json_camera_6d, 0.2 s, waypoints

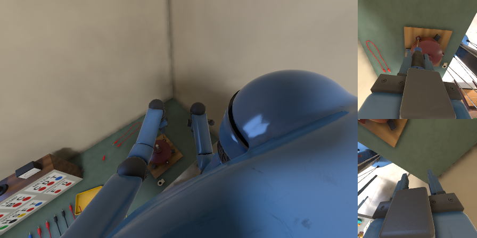R 96 78 855, 0 56 83, 4 -83 56, 52. L -110 64 849, 0 57 82, 56 68 -47, 30. Base. Camera 951, 0 -56 -83
{"right": {"position": [0.096, 0.078, 0.855], "rotation": [-0.999, -0.035, 0.024, 0.042, -0.825, 0.563], "gripper": 0.052}, "left": {"position": [-0.110, 0.064, 0.849], "rotation": [0.828, -0.460, 0.320, 0.561, 0.684, -0.466], "gripper": 0.030}, "base": [0.000, 0.000, 0.000]}

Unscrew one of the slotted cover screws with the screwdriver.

{"right": {"position": [0.096, 0.078, 0.854], "rotation": [-0.999, -0.035, 0.023, 0.042, -0.826, 0.562], "gripper": 0.052}, "left": {"position": [-0.110, 0.066, 0.848], "rotation": [0.698, -0.588, 0.408, 0.716, 0.577, -0.394], "gripper": 0.020}, "base": [0.000, 0.000, 0.000]}
